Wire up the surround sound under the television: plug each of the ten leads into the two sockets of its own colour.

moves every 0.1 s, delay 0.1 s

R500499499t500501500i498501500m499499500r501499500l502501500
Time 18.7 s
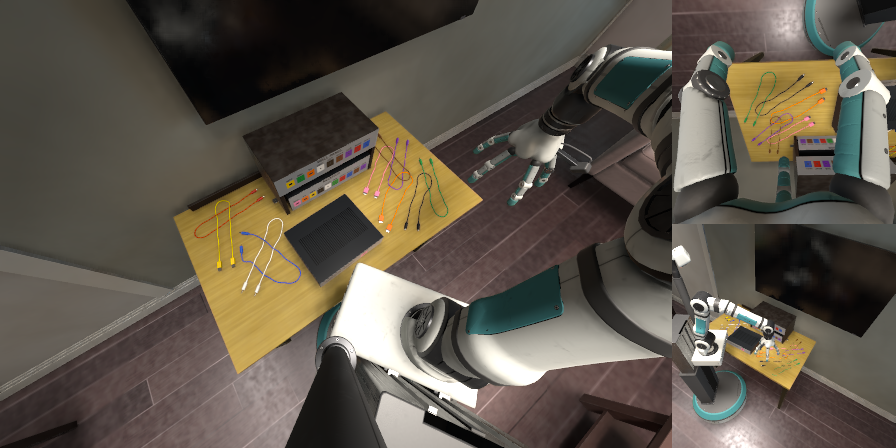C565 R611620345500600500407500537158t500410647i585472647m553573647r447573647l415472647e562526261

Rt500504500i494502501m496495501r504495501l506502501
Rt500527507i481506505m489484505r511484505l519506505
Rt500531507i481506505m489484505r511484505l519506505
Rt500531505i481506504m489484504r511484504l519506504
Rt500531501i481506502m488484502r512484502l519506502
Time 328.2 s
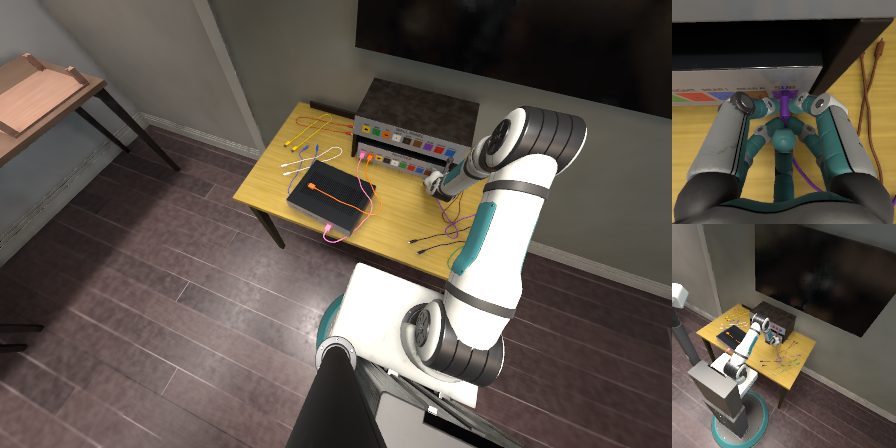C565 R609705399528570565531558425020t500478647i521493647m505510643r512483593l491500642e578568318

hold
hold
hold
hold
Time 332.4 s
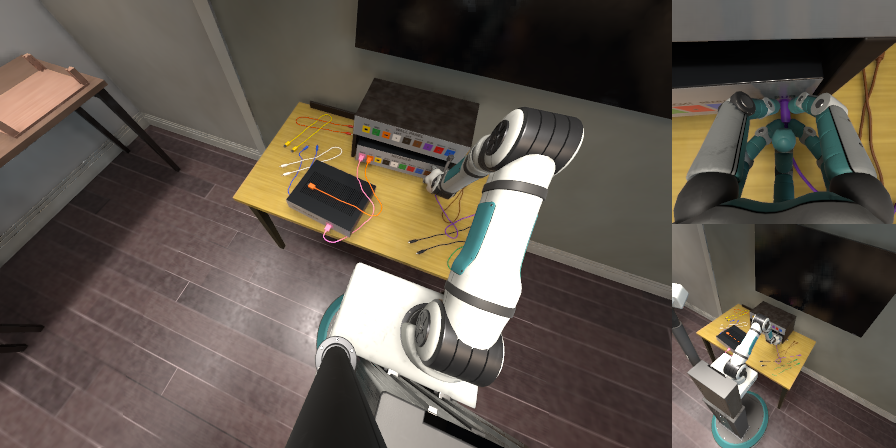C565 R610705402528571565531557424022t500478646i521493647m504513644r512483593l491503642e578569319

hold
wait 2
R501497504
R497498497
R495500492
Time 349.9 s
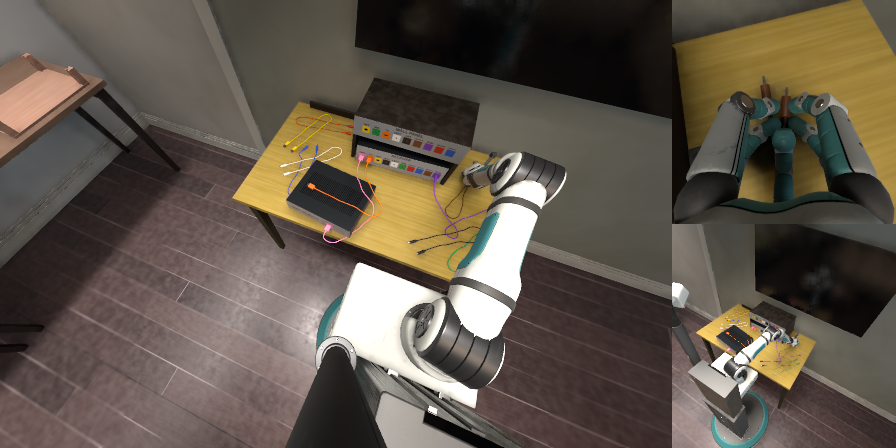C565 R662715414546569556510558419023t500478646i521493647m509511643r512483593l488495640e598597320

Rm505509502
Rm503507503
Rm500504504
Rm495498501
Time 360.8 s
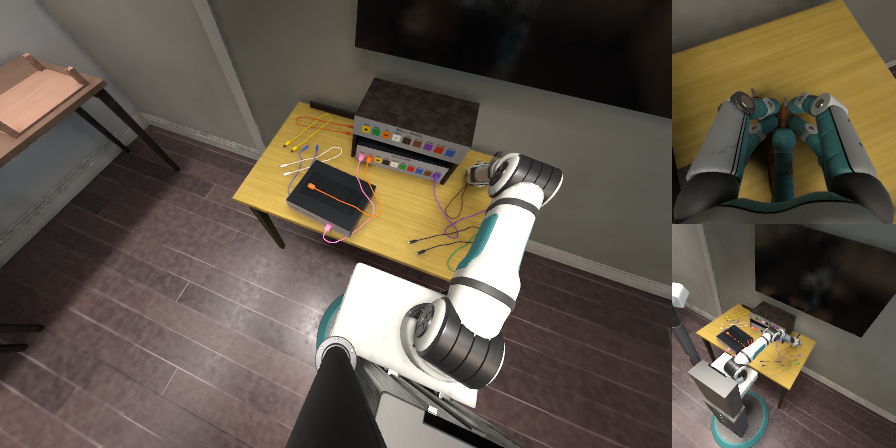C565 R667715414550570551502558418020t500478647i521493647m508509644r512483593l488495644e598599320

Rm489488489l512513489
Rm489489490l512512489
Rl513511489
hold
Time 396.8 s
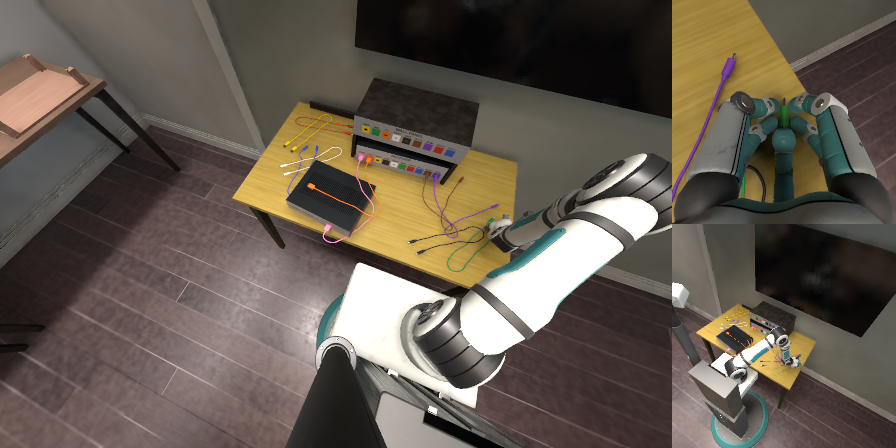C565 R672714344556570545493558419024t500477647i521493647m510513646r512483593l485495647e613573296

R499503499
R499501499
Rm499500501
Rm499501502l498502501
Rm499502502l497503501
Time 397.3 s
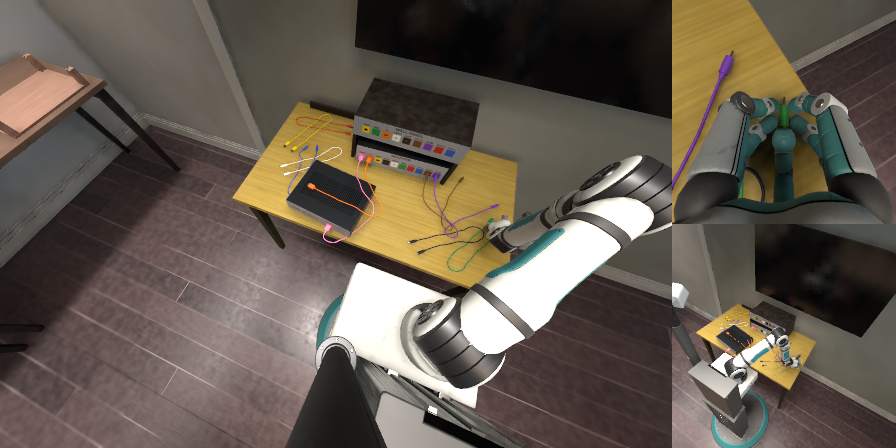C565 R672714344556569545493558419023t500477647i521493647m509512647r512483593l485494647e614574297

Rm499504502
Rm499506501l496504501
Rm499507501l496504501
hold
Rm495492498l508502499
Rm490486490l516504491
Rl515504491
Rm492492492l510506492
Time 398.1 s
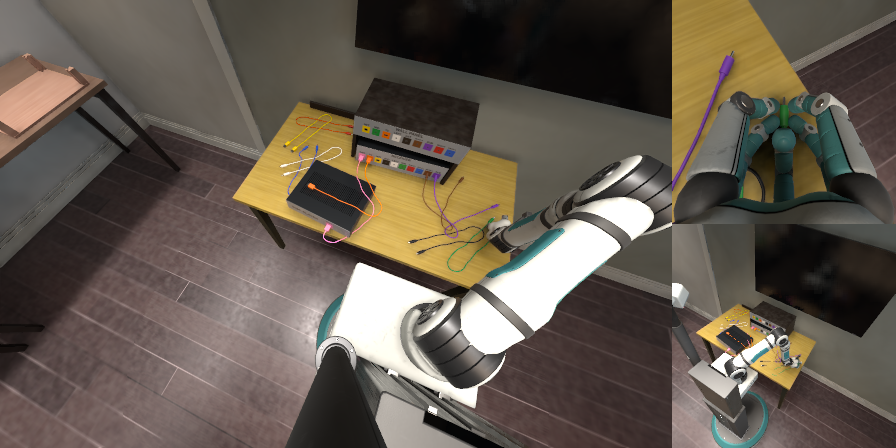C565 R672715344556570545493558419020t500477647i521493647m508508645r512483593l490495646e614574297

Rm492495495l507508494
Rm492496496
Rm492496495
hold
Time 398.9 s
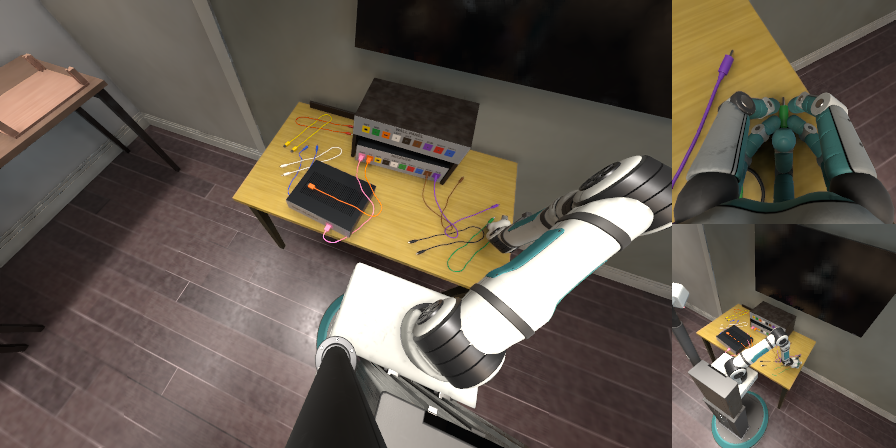C565 R672715344556570545493558419021t500478647i521493647m507509644r512483593l489497645e614574297

R499501499
hold
hold
Rm492492496l511504496
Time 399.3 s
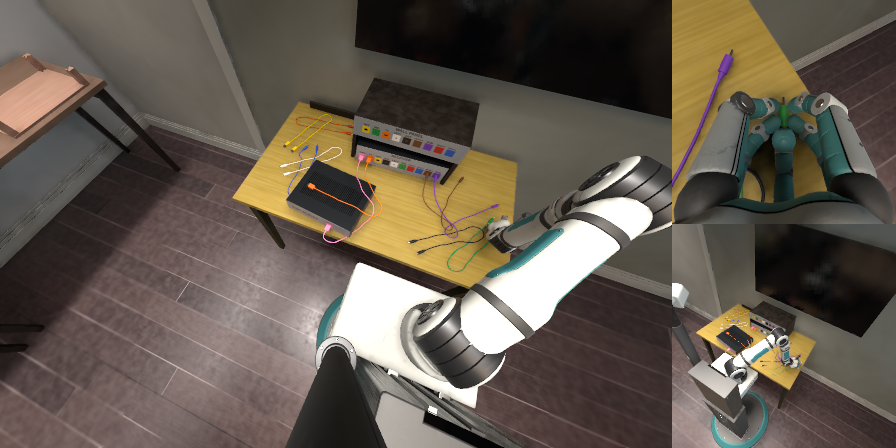C565 R672715344556569545493558419021t500478647i521493647m508508644r512483593l489496645e614574297

Rm489488490l515506490
Rm489488489
Rm488490489
Rl513508489
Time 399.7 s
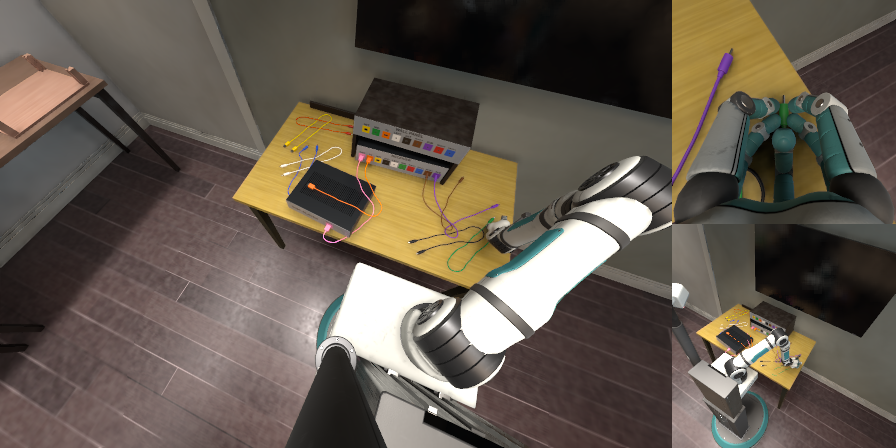C565 R672715344556570545493558419020t500478647i521493647m509506644r512483593l491494645e614574297

Rm488492491l513508490
hold
hold
hold
R500496499
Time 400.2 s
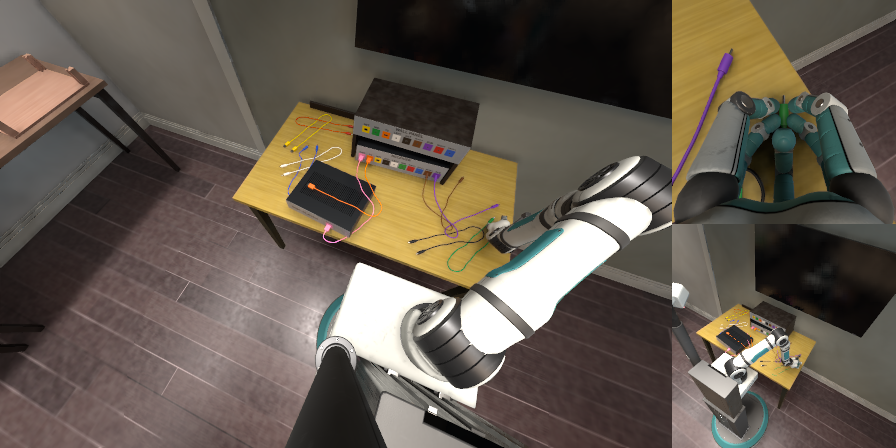C565 R672715344556570545493558419020t500478647i521493647m509506644r512483593l491494644e614574297

R500493499
R500491499
R499491499
R499493499
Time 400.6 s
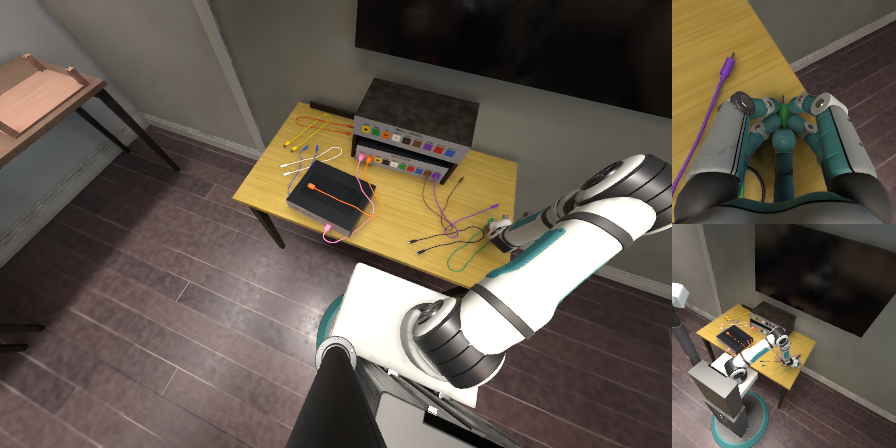C565 R672713344556569545493558419020t500478647i521493647m509506644r512483593l491494644e613572296

hold
R500499500
hold
hold
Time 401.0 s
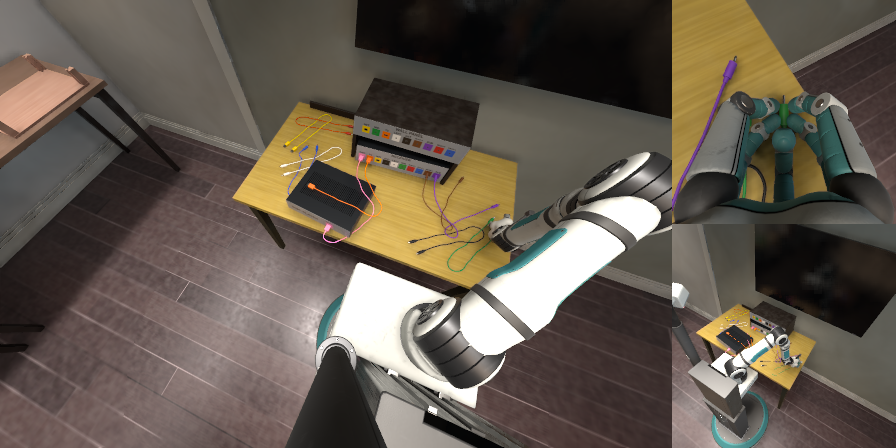C565 R672712344556570545493558419020t500478647i521493647m509506644r512483593l491494644e613571296

hold
R499483499
R498466500501500500500
R497455501502500498500
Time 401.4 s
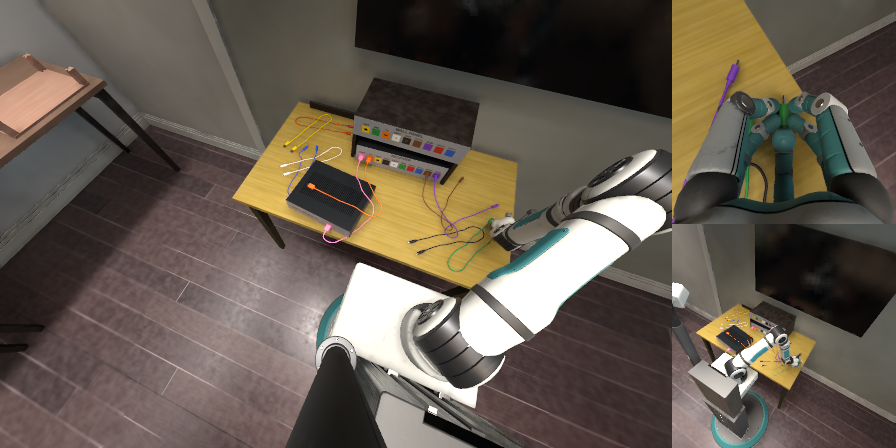C565 R672705344556569545493559419020t500478647i521493647m509506644r512483593l491494644e610565294

R495452502503499496500
R494451503505499494500
R493451504506499492500
R492451505508499491500
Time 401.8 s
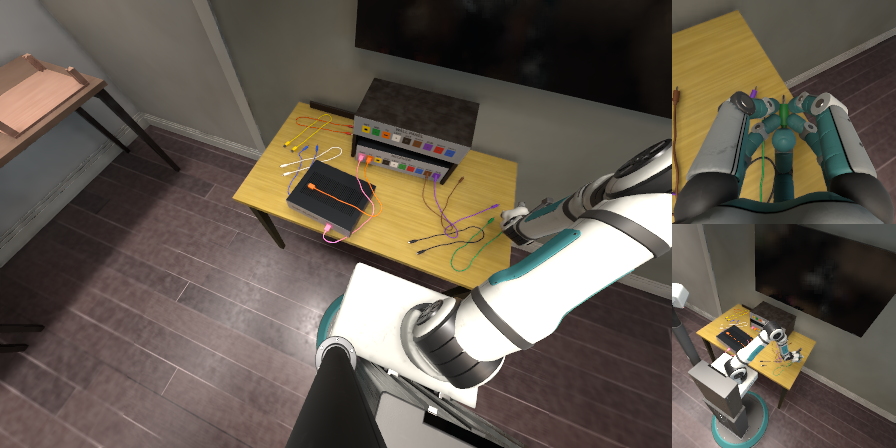C565 R669683346561561550499564423020t500478647i521493647m509506644r512483593l491494644e601552288

R491452505509499489500
R490453505509499488500
R490453506510499488500
R490454506511498488500
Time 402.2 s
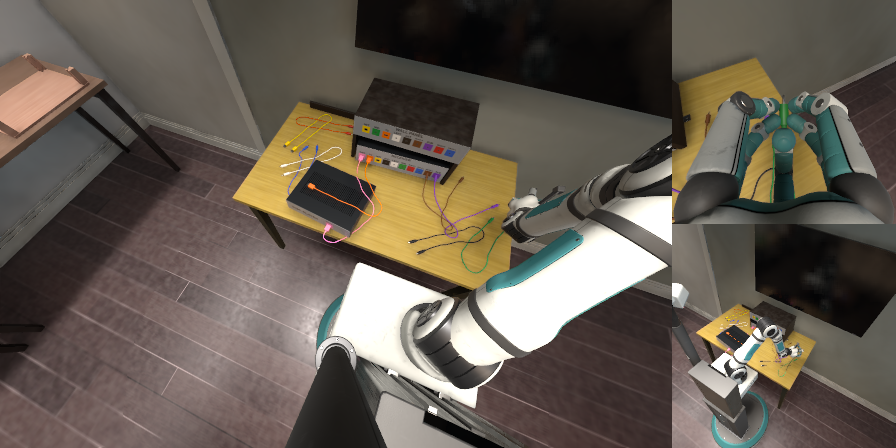C565 R666662349569542558512573433020t500478647i521493647m509506644r512483593l491494644e592543283

R490455506511498488500
R490456506510498488500
R491456506510499488500
R491456505509499489500
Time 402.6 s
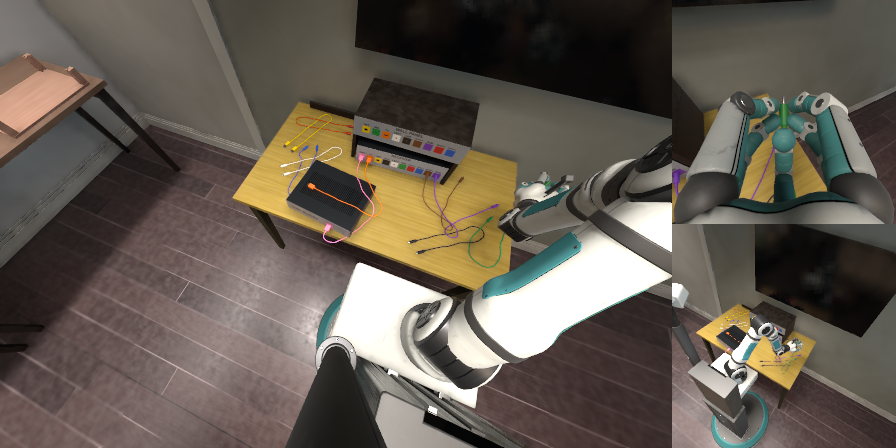C565 R662642352573520565527579445020t500478647i521493647m509506644r512483593l491494644e585538279

R492456505509498491500
R492457504508498492500
R493457504507498493500
R494456504505498495500
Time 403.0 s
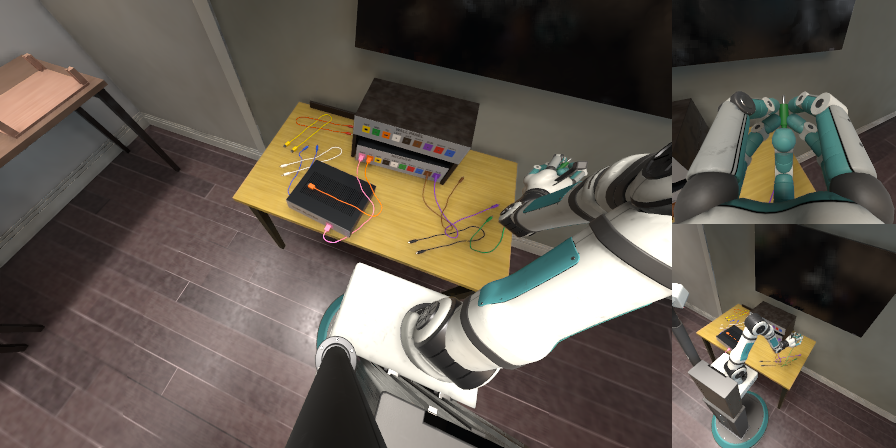C565 R658623355573503568538581455020t500478647i521493647m509506644r512483593l491494644e578533274

R495456503503499496500
R495456502502499497500
R496455502501498499500
R498455500501498500500
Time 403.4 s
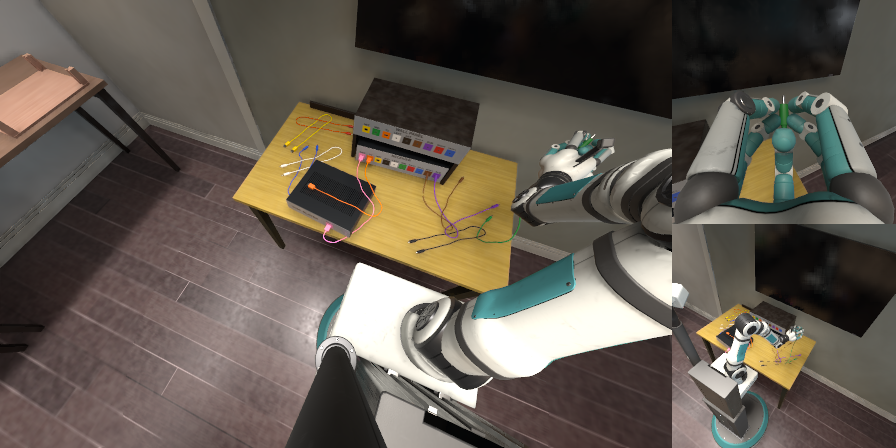C565 R656603356571498570542581459020t500478647i521493647m509506644r512483593l491494644e568527262

R500455499
R501455499500499500500
R500454499500498500500
R500455498
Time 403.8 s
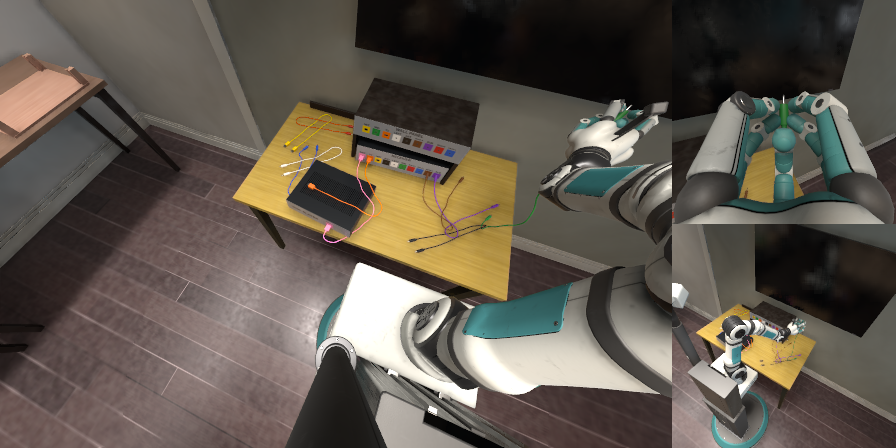C565 R656584357570498571543581460020t500478647i521493647m509506644r512483593l491494644e558525251

R500455499500499500500
R500455499
R501454499
R501455499500499500500
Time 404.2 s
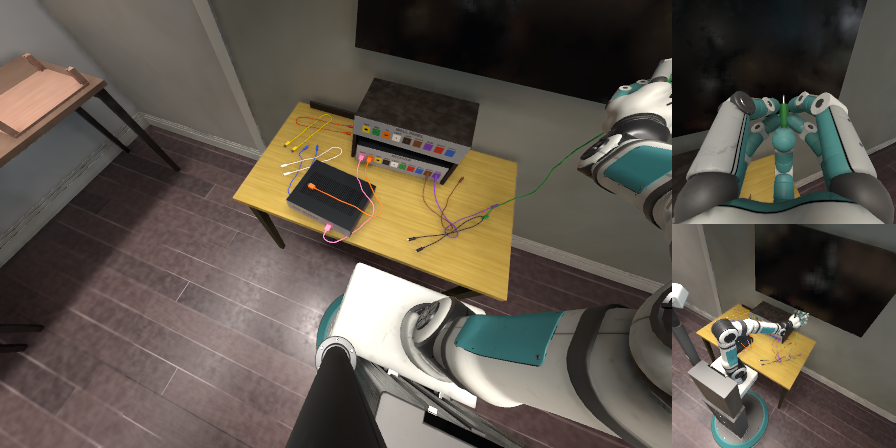C565 R656564357569498572543581460020t500478647i521493647m509506644r512483593l491494644e550525242

R500457499
R500463498
R501471499
R501484499
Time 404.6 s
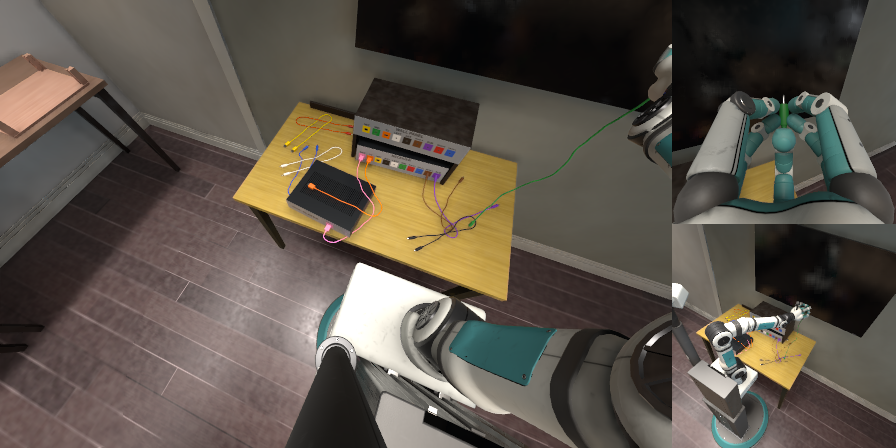C565 R656548357569498573544581461020t500478647i521493647m509506644r512483593l491494644e546525238

R501495499
hold
hold
hold
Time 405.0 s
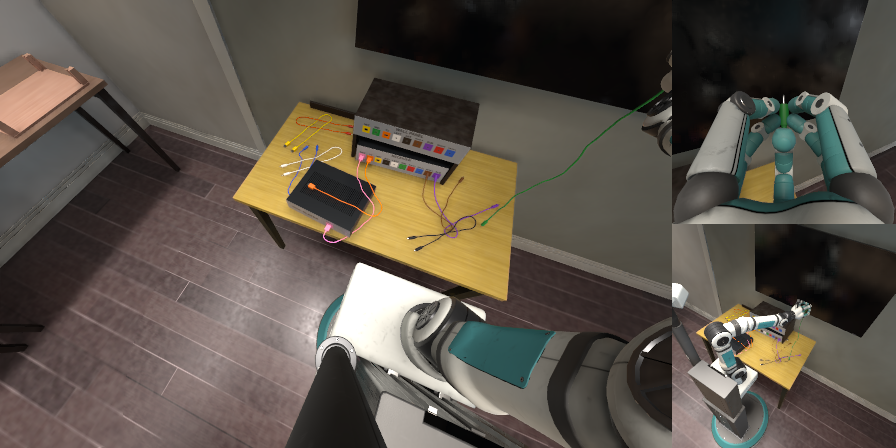C565 R656547356569498573544581461020t500478647i521493647m509506644r512483593l491494644e546525238

hold
R501500499
hold
R501500499
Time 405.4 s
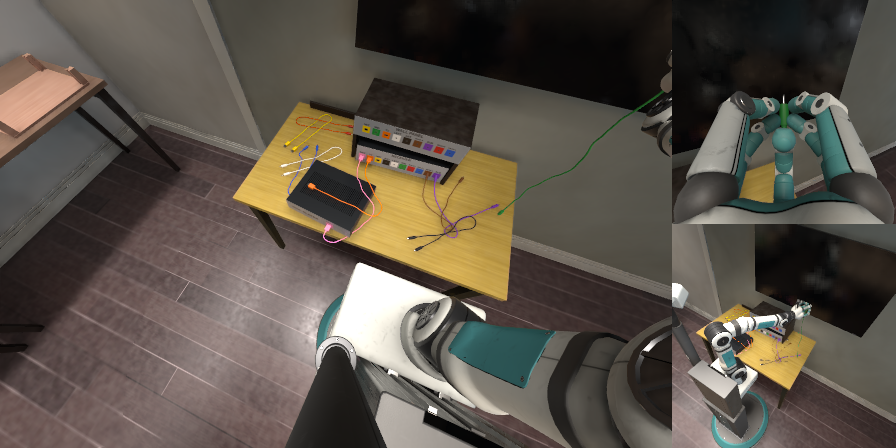C565 R656547356569498573544581461020t500478647i521493647m509506644r512483593l491494644e546525238

hold
hold
hold
hold
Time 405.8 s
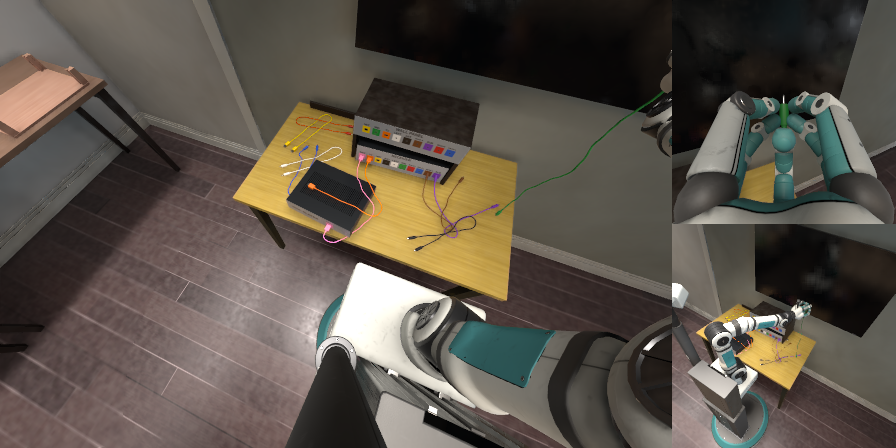C565 R656547356569498573544581461020t500478647i521493647m509506644r512483593l491494644e546525238

hold
hold
hold
hold
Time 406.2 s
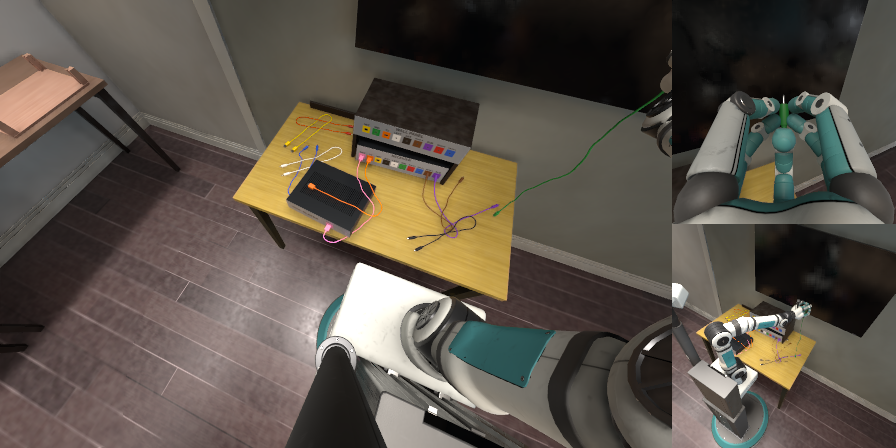C565 R656547356569498573544581461020t500478647i521493647m509506644r512483593l491494644e546525238

hold
hold
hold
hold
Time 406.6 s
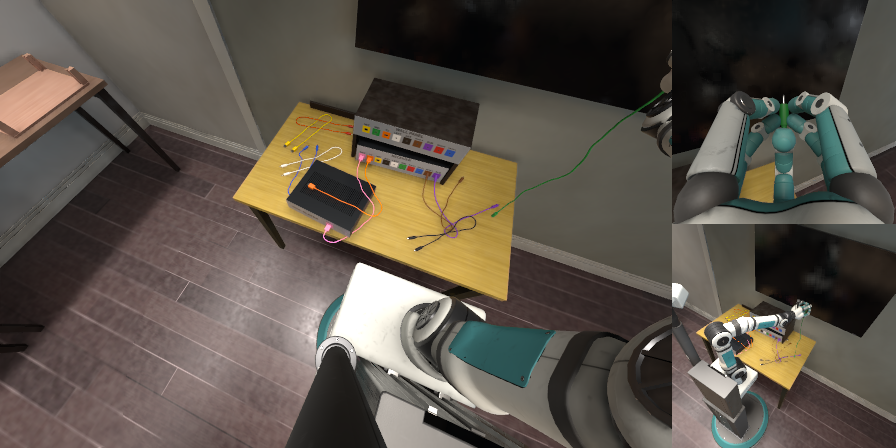C565 R656547356569498573544581461020t500478647i521493647m509506644r512483593l491494644e546525238

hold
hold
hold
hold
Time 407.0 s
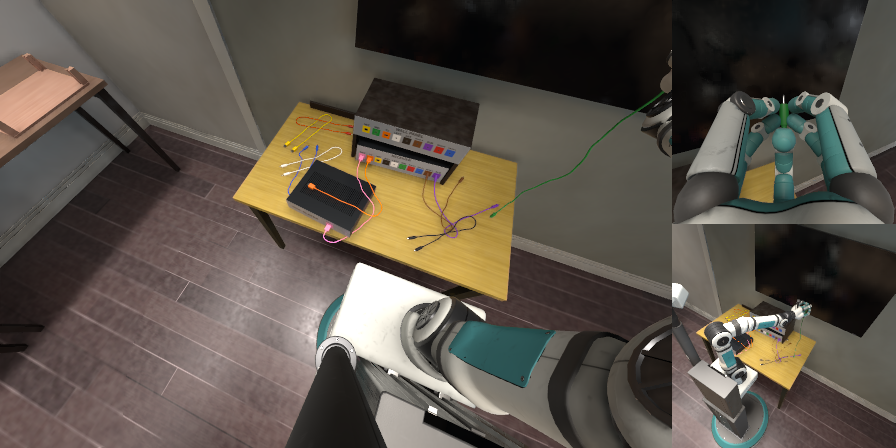C565 R656547356569498573544581461020t500478647i521493647m509506644r512483593l491494644e546525238

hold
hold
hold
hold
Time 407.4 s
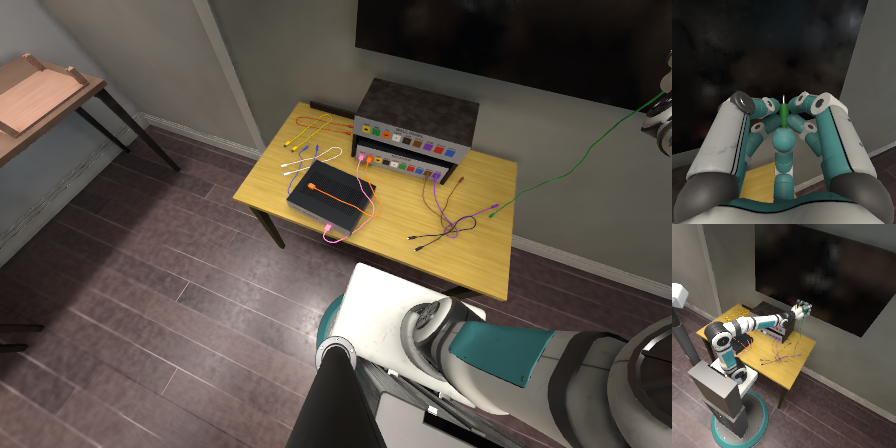C565 R656547356569498573544581461020t500478647i521493647m509506644r512483593l491494644e546525238

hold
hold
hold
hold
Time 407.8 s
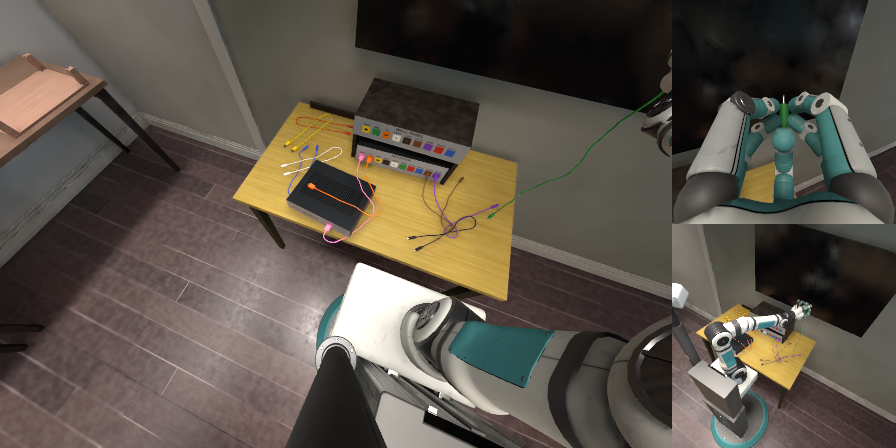C565 R656547356569498573544581461020t500478647i521493647m509506644r512483593l491494644e546525238

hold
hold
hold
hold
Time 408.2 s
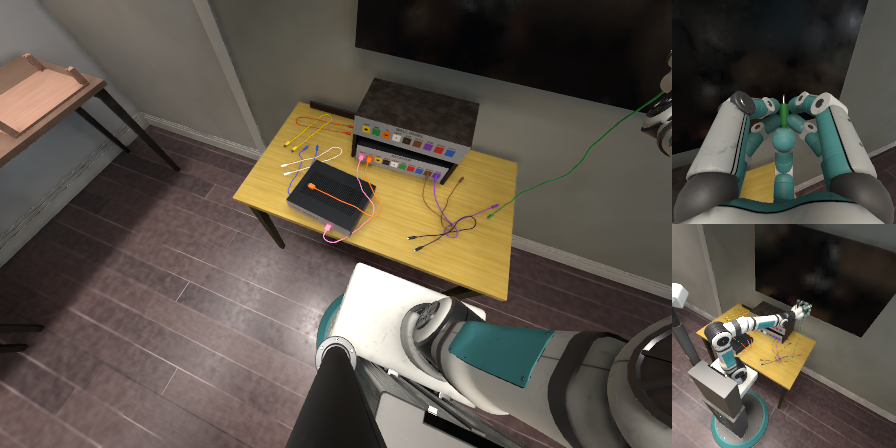C565 R656547356569498573544581461020t500478647i521493647m509506644r512483593l491494644e546525238

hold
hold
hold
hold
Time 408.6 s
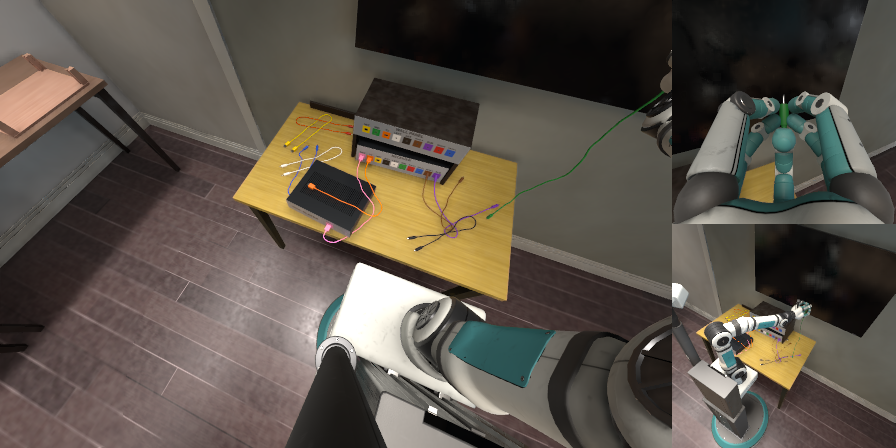C565 R656547356569498573544581461020t500478647i521493647m509506644r512483593l491494644e546525238

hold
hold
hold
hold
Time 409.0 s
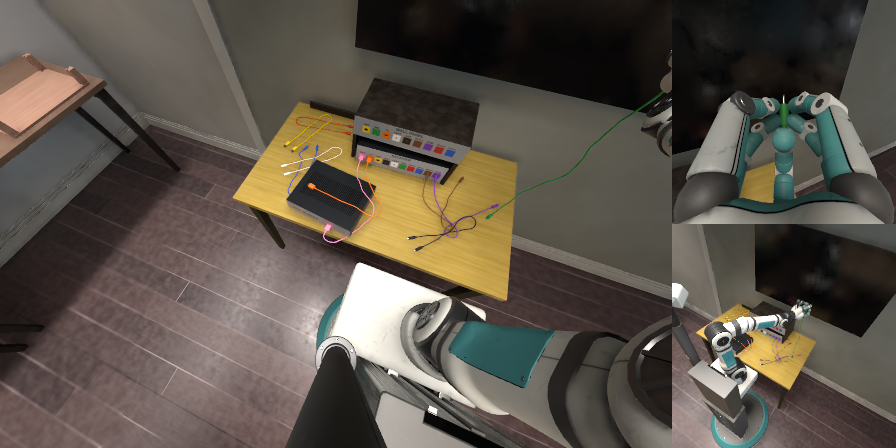C565 R656547356569498573544581461020t500478647i521493647m509506644r512483593l491494644e546525238

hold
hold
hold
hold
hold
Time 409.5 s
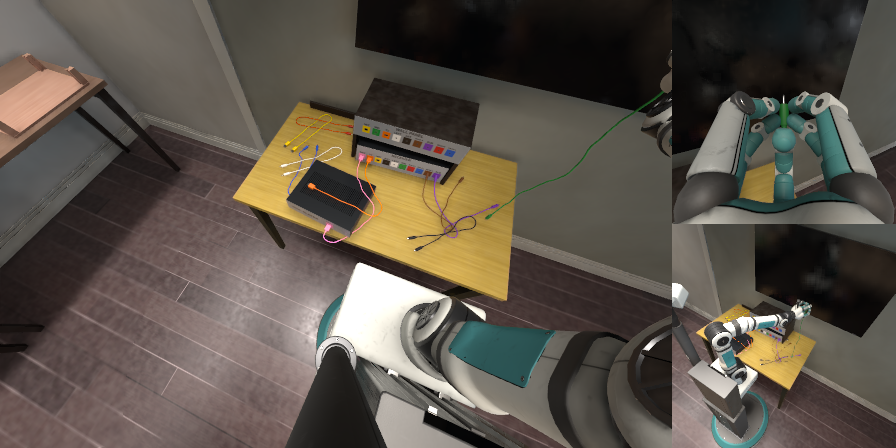C565 R656547356569498573544581461020t500478647i521493647m509506644r512483593l491494644e546525238

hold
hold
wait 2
R505487496499501501500
R509478493497502502500
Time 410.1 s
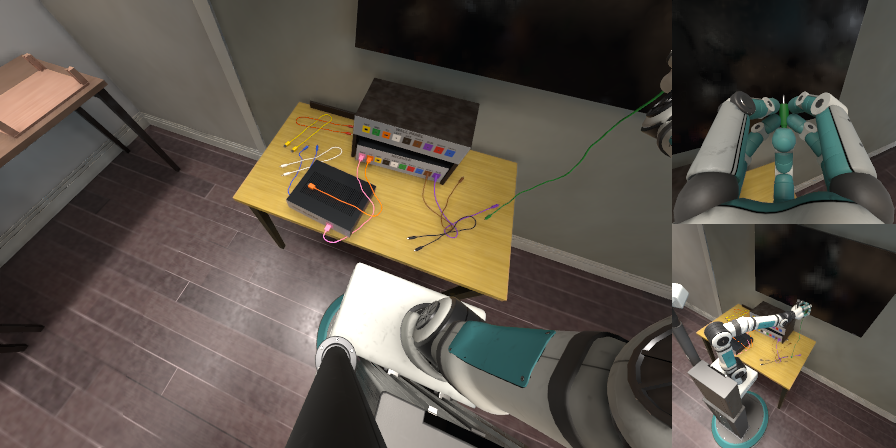C565 R657545356569499572543581460020t500478647i521493647m509506644r512483593l491494644e546525238

R514489488494503504500
R517507486493504505500
R516516488494503504500
R510517492495502503500
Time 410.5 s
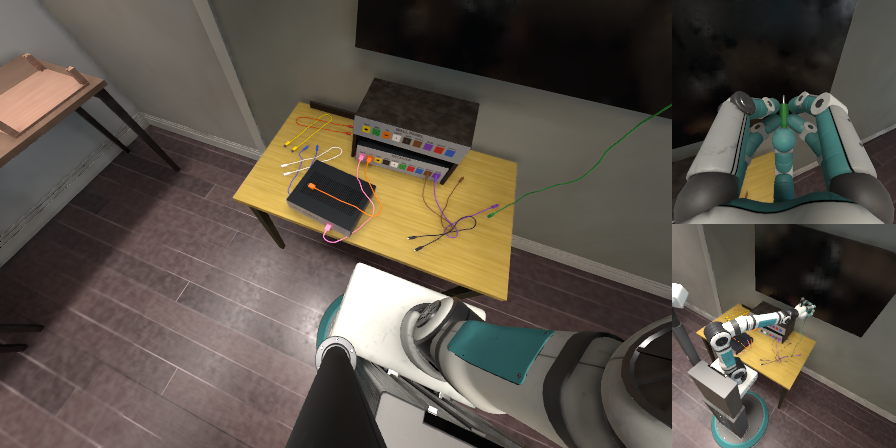C565 R663546351572509569536579451020t500478647i521493647m509506644r512483593l491494644e546525239

R506514495496502503500
R503511497497501502500
R502509498498500501500
R502507498499500501500
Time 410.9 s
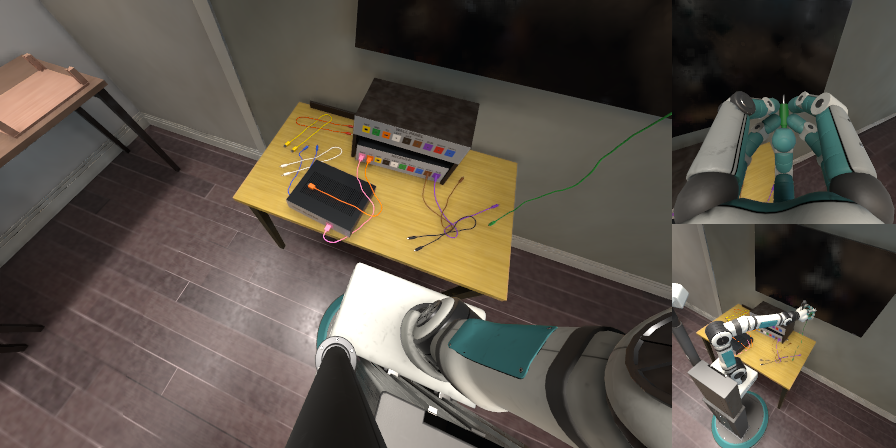C565 R665552350573515567533578447020t500478647i521493647m509506644r512483593l491494644e546525239

R502505498499500501500
R501504498499500501500
R500504499499500501500
R500505499499500501500
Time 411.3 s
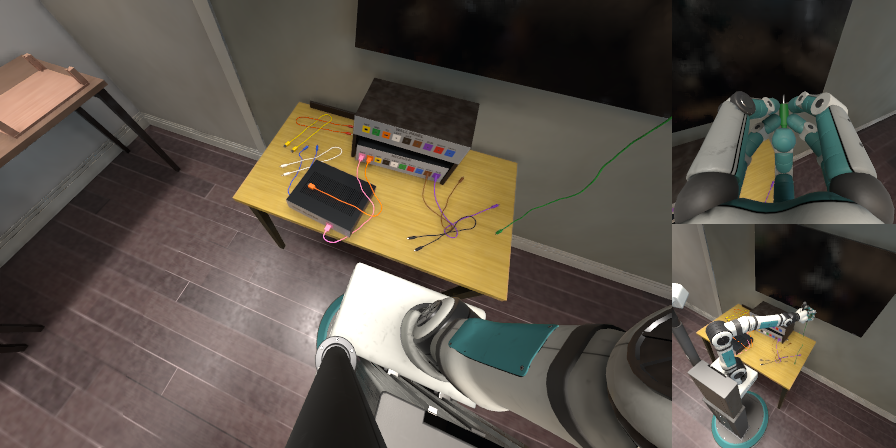C565 R665554350572517567532577445020t500478647i521493647m509506644r512483593l491494644e547525240

R501505499
R501505499499500501500
R500505499
R500505499499500501500
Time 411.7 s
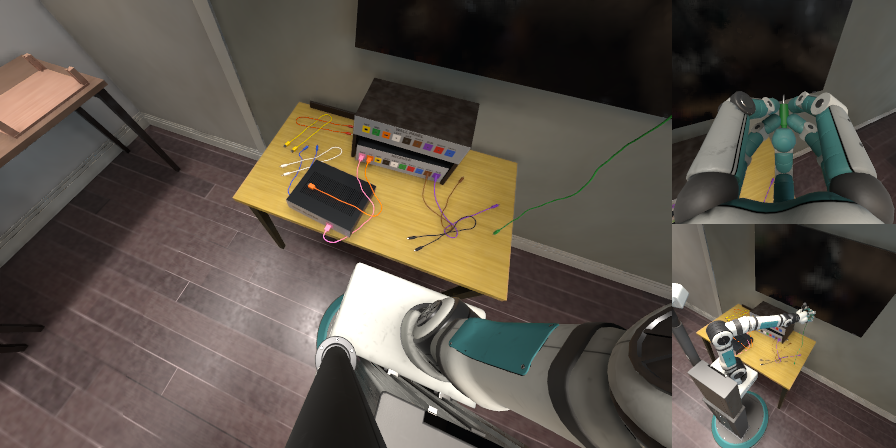C565 R665557350572519567531577444020t500478647i521493647m509506644r512483593l491494644e547525240

R500505499
R500505499499500501500
R500505499
R500504499499500501500
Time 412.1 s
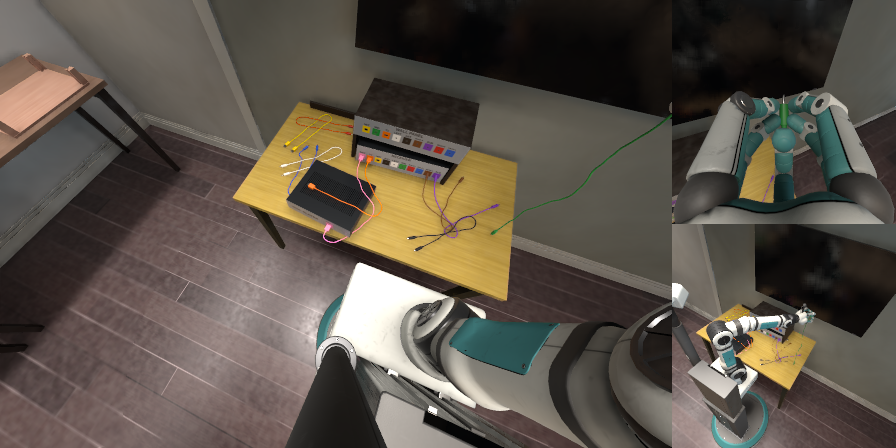C565 R665559350572520566530577443020t500478647i521493647m509506644r512483593l491494644e547525240

R500505500
R500505500
R499505499499500501500
R499504499
